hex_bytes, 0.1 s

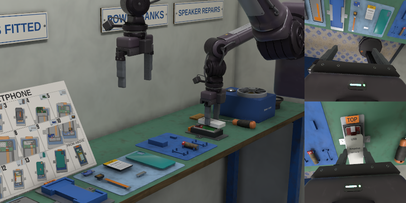R 235 554 1865, -3 100 2, 65 0 76, 48. L -45 287 1359, 0 100 0, 56 0 83, 110. Base. Camera 614, 0 25 97, 100 -1 0

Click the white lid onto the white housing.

7FA7FE808800800800A818017FC802800800800000800800800
